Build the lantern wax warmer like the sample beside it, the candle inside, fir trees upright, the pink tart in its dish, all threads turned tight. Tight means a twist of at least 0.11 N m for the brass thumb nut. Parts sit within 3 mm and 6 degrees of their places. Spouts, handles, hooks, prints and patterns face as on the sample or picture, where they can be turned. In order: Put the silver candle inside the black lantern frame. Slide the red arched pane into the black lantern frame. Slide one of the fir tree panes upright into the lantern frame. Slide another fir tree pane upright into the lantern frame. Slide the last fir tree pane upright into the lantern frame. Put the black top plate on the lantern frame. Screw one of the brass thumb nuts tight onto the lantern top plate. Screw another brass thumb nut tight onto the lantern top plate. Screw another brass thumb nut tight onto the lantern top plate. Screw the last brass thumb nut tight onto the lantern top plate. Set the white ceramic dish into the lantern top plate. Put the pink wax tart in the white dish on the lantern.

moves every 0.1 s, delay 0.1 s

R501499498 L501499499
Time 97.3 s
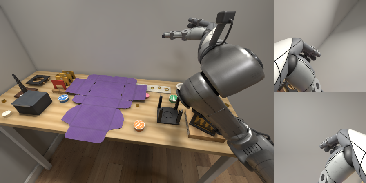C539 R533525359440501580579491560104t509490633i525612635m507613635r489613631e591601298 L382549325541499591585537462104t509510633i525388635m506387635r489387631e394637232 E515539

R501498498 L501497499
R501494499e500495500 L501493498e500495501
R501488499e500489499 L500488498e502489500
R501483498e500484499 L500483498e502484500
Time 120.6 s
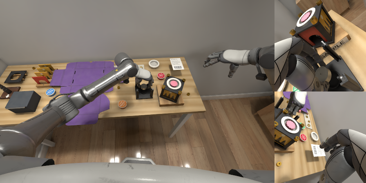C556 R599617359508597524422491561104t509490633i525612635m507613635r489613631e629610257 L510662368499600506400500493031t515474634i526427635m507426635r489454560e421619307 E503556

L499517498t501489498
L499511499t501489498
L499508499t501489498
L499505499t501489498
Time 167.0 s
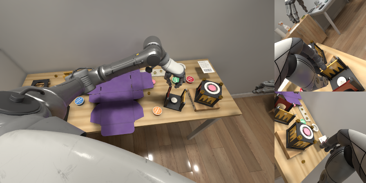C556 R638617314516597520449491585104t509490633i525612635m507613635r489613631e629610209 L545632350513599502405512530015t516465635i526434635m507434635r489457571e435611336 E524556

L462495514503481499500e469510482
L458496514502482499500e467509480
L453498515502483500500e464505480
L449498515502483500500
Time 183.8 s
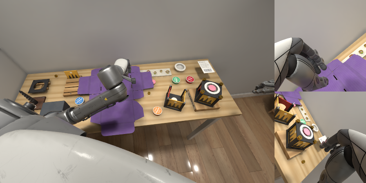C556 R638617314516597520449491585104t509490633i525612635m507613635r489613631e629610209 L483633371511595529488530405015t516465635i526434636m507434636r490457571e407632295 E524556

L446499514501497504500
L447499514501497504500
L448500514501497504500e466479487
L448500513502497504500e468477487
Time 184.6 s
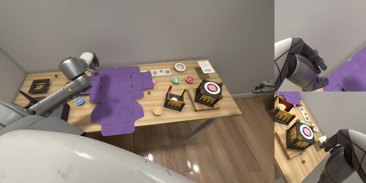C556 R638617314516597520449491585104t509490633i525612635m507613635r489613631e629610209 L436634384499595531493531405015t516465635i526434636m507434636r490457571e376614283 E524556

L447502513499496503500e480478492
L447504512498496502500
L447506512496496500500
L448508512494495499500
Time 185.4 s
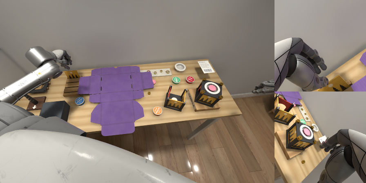C556 R638617314516597520449491585104t509490633i525612635m507613635r489613631e630610209 L392642396497599514508514401015t516465635i526434636m507434636r490457571e362594280 E524556

L485504502496498498500
hold
hold
hold
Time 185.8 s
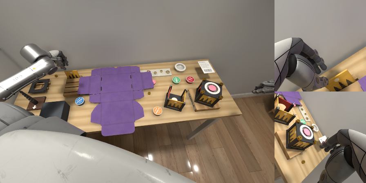C556 R638617314516597520449491585104t509490633i525612635m507613635r489613631e630610209 L386644397500600508510508401015t516465635i526434636m507434636r490457571e361590283 E524556

hold
hold
L501499499
L502500499
hold
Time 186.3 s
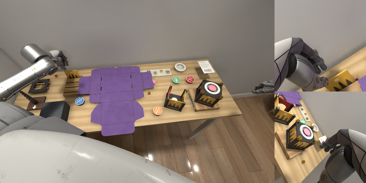C556 R638617314516597520449491585104t509490633i525612635m507613635r489613631e630610209 L387644397500600508510508401015t516465635i526434636m507434636r490457571e361590283 E524556

hold
hold
L504509500
L507519502
L506524502
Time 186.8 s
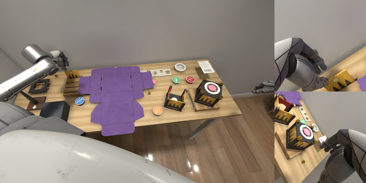C556 R638617314516597520449491585104t509490633i525612635m507613635r489613631e629610209 L387646397499600508510508401015t516465635i526434636m507434636r490457571e362592284 E524556

L504525501
L502521499
L500514498
L501506498
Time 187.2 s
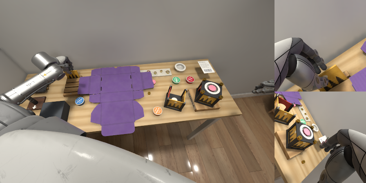C556 R638617314516597520449491585104t509490633i525612635m507613635r489613631e629610209 L389656398500600508510508401015t516465635i526434636m507434636r490457571e366599284 E524556

L501501499
hold
hold
hold
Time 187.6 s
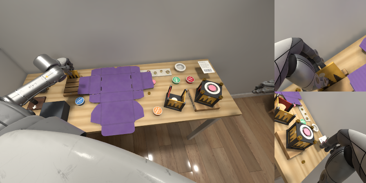C556 R638617314516597520449491585104t509490633i525612635m507613635r489613631e629610209 L389659398500600508510508401015t516465635i526434636m507434636r490457571e366600284 E524556

hold
L499498499
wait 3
Lt501495500i500505500m500504500
Lt501494500i500506500m500506500
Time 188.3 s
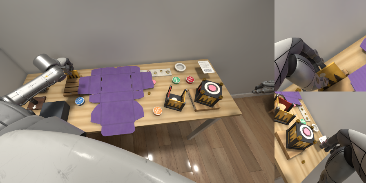C556 R638617314516597520449491585104t509490633i525612635m507613635r489613631e629610209 L389658398500600509510509401015t516465635i526434636m507434636r490457571e366600284 E524556

Lt501494500i500506500
Lt501494500i500507500m500506500
Lt501495500i500506500m500506500
Lt500499499i499503499m500501499
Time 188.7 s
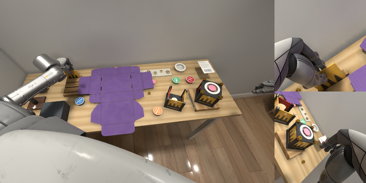C556 R638617314516597520449491585104t509490633i525612635m507613635r489613631e629610209 L389658398500600509510509401001t517459635i526442637m507441636r490457571e366600284 E524556

Lt501492497i498504498m499503498r500500499
L500499499t502485494i498506496m499505496r500500497
Lt502481493i498508496m499507496
Lt502483493r500500497
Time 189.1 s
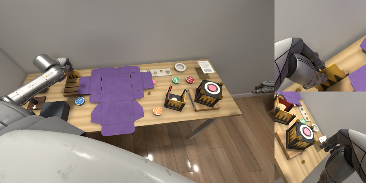C556 R638617314516597520449491585104t509490633i525612635m507613635r489613631e629610209 L389658398500600508510508401000t517458634i526442636m507442635r490457570e366600284 E524556

Lt501483494i498509497r500500497
Lt501484494r500500497
Lt501484494r500500497
Lt501484494r500500497
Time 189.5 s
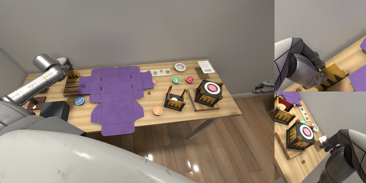C556 R638617314516597520449491585104t509490633i525612635m507613635r489613631e629610209 L389658398500600508510508401000t517457634i526442636m506442635r490457566e366600284 E524556

Lt501484494r500499497
L500492499t501484494r500499497
L500479498t501484494
L503467498501501501500t501484494r500499498
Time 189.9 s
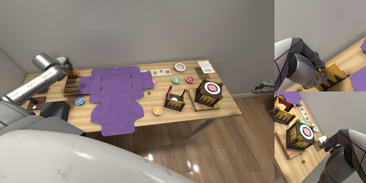C556 R638617314516597520449491585104t509490633i525612635m507613635r489613631e629610209 L389656398500600509510509401000t517457634i526442636m506442635r490456562e366599284 E524556

L508458497502501501500t501484494
L520459494505503502500t501484494r499498499
L536467491510505504500t500484494e501505494
L547475490512506505500t500484494e508517495
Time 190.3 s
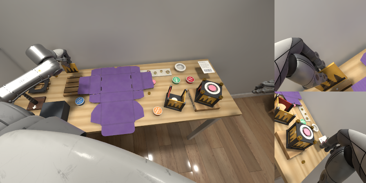C556 R638617314516597520449491585104t509490633i525612635m507613635r489613631e630610209 L395640396497599515507515401000t517457634i526442636m506442635r489454560e362593283 E524556

L551480489510505503500t500484494e512520500
L553483489507505501500t500484494
L552485488505505500500t500484494
L551486488503504499500t500484494
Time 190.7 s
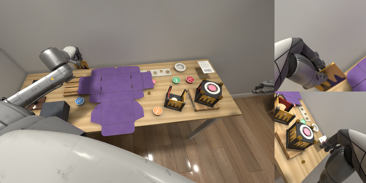C556 R638617314516597520449491585104t509490633i525612635m507613635r489613631e629610209 L420630392495595530497530405000t517457634i526442636m506442635r489453560e368603283 E524556

L551486488502503498500t500484494
L552487488501503498500t500484494e518514522
L551488488500503497500t500484494e520513525
L551488488500503497500t500484494e524515526
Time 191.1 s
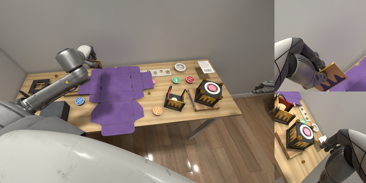C556 R638617314516597520449491585104t509490633i525612635m507613635r489613631e629610209 L440626387498595532495532405000t517457634i526442636m506442635r489453560e374609289 E524556

L551488488499503497500t500484494e528516528
L551488488499503496500t499484494e532516529
L551489487499503496500t499484494m500506497e535515528
L551489487498503497500t499484494
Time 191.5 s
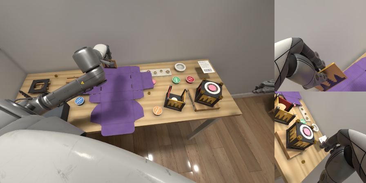C556 R638617314516597520449491585104t509490633i525612635m507613635r489613631e629609209 L463620382504595531493532405000t517457634i526442636m506442635r489453560e386615300 E524556

L551488488499503497500t499484494
L551489488499503496500t499484494
L551488488499502496500t499484494e546509525
L550488488499502497500t499484494e547506525
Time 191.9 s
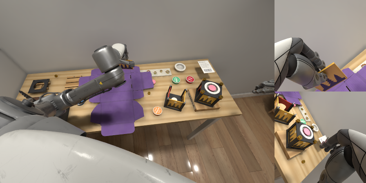C556 R638617314516597520449491585104t509490633i525612635m507613635r489613631e629609209 L486616376510595530490530405000t517457634i526442636m507442635r489453560e405622311 E524556

L550489488499503497500t499484494e548505521
L550489488498503496500t499484494e549504518
L550488488499503496500t499484494e550501516
L550489487499503497500t499484494e550499513
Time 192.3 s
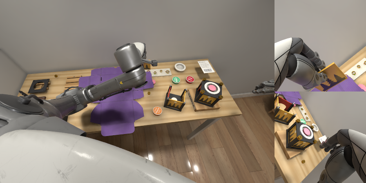C556 R638617314516597520449491585104t509490633i525612635m507613635r489613631e629609209 L509611371515595527488529405000t517457634i526442636m507442635r489453560e426624321 E524556

L550489487499503497500t499484494e549497511
L551490488499503497500t499484494e548495508
L550492488499503497500t499484494e546494505
L550496488498503498500t499484494e544494503
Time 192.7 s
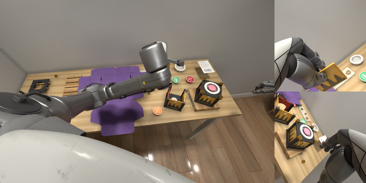C556 R638617314516597520449491585104t509490633i525612635m507613635r489613631e629610209 L532607365520595525486528405000t517457634i526442636m507442635r489453560e448623325 E524556

L550502488497503499500t498484494e542494501
L546513490497504502500t498484494e534495498
L539526492496505505500t498484494m499506498e524497495
L527538494495506507500t498484494e514501494
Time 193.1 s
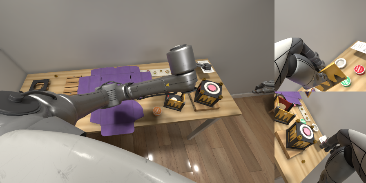C556 R638617314516597520449491585104t509490633i525612635m507613635r489613631e628610209 L553611360518596520480524405000t517457634i526442636m507442635r489453560e466620325 E524556

L514546497494506509500t498484494e504504495
L505544499495505509500t498484494m500506497e500504496
L502534500496503507500t498484494e500502497
L500522500497502505500t498484494
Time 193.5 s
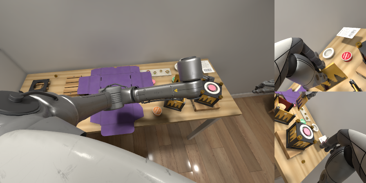C556 R637617314516597520449491585104t509490633i525612635m507613635r489613631e629609209 L560630358506599512470513405000t517457634i526442636m507442635r489453560e470621323 E524556

Lt498484494
L498501499t498484494
Lt498484494
Lt498484494
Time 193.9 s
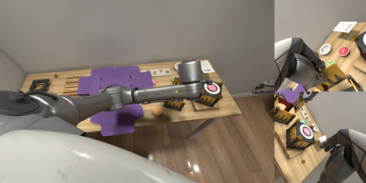C556 R638617314516597520449491585104t509490633i525612635m507613635r489613631e629610209 L560634358503599510469510406000t517457634i526442636m507442635r489453560e469622322 E524556

L499499500t498484494
Lt498484494
L499501498503500500500t498484494
L498503497505500499500t498484494
L498506498t497484494
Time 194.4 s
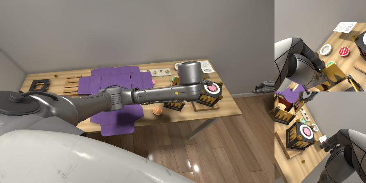C556 R638617314516597520449491585104t509490633i525612635m507613635r489613631e628609209 L560634358503599513469513406000t517457634i526442636m507442635r489453560e469622322 E524556

L498508500501500500500t497484494
L498509500t497484494
L499510500t497484494
L499516500t497484494
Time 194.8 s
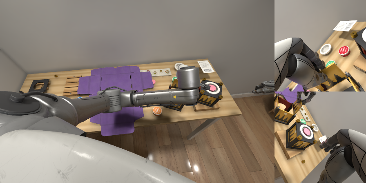C556 R638617314516597520449491585104t509490633i525612635m507613635r489613631e629610209 L560638358503599514469515406000t517457634i526442636m507442635r489453560e468623321 E524556

L499522499t497484494
L498526499t497484494
L498527499t497484494e494504495
L499523499t497484494e495503497
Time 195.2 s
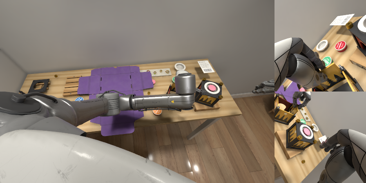C556 R638617314516597520449491585104t509490633i525612635m507613635r489613631e629610209 L560649358503599514469515406000t517457634i526442636m507442635r489453560e466626318 E524556

L499518499t497485494
L499512499t497485494
L499508499t497485494
Lt497484494
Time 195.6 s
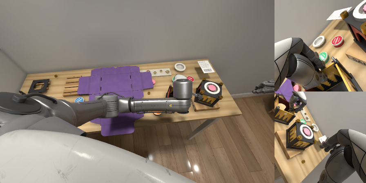C556 R638617314516597520449491585104t509490633i525612635m507613635r489613631e629610209 L560657358503599515469515406000t517457634i526442636m507442635r489453560e464628316 E524556

Lt497485494
Lt497485494
Lt497485494
Lt497488496i498507497m499505498
Lt499496499i499502499m500502499
Lt500501500i500499500m500499500
hold
Lt500501500i500499500m500499500
Lt500501500m500499500
Lt500503500i500497500m500497500
Lt499506500i500492500m500494500r500501503
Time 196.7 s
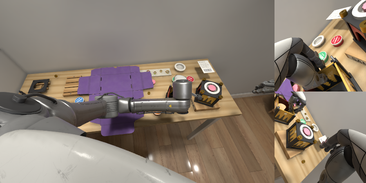C556 R638617314516597520449491585104t509490633i525612635m507613635r489613631e629610209 L560657358503599514469515406003t517459634i526440636m507440636r489453560e464628316 E524556

Li500493500r500501506
Li500496500
Lr500501506
Lr501501505
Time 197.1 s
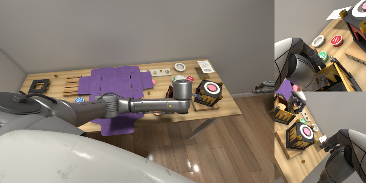C556 R638617314516597520449491585104t509490633i525612635m507613635r489613631e629610209 L560657358503599514469515406015t516465634i526433636m507434636r489455565e464628316 E524556

Lr501502504
hold
Lr500501501
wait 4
L498500500
hold
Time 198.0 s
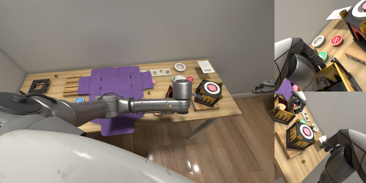C556 R638617314516597520449491585104t509490633i525612635m507613635r489613631e629610209 L560657358503599514469515406015t516465634i526433636m507434636r489457571e464628316 E524556

hold
hold
L499486499t499503500i500497499m500497499
L497472499501499499500t499507500i500494500m500493500
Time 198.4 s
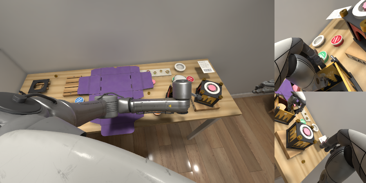C556 R638617314516597520449491585104t509490633i525612635m507613635r489613631e629610209 L560657358503599514469515406015t516465634i526433636m507434636r489457571e463628316 E524556

L490465502501496498500t499507500i500493500e501495507
L482466504501491496500e497497505
L474475506501487493500i500498500e491503498
L468486507501484492500e486508492
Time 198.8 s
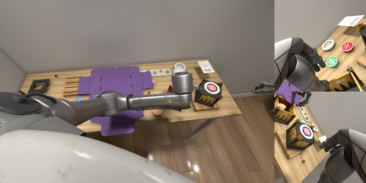C556 R638617314516597520449491585104t509490633i525612635m507613635r489613631e628610209 L555643360507598516479517404029t515472634i526426636m507427636r489457571e463627318 E524556

L466491508502483492500e485509490
L465492509502483492500e484509490
L460493508502482492500e482509489
L454494508502482493500e478509488
